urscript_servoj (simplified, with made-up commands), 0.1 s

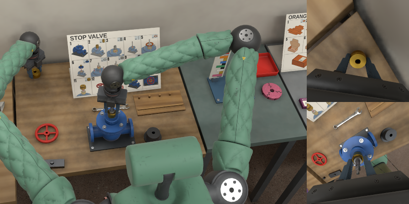R joints 119 27 -109 122 -71 73 110, 576 22 980, 0 0 -100, -38 -93 0, 33. L joints 96 31 -113 62 -76 75 -115, 1005 288 799, 0 0 -100, 59 -80 0, 45. Torso joints 552. Base. Camera -459 309 2437, 56 -25 -79, -29 -95 10
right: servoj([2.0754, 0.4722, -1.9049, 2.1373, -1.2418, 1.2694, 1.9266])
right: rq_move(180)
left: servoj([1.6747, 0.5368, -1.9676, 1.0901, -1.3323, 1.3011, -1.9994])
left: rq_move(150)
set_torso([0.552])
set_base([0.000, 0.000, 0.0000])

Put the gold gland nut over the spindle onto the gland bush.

right: servoj([2.0797, 0.4745, -1.9005, 2.1361, -1.2351, 1.2745, 1.9232])
left: servoj([1.6801, 0.5399, -1.9671, 1.0981, -1.3309, 1.3045, -1.9869])
left: rq_move(173)
set_base([0.000, 0.000, -0.0002])
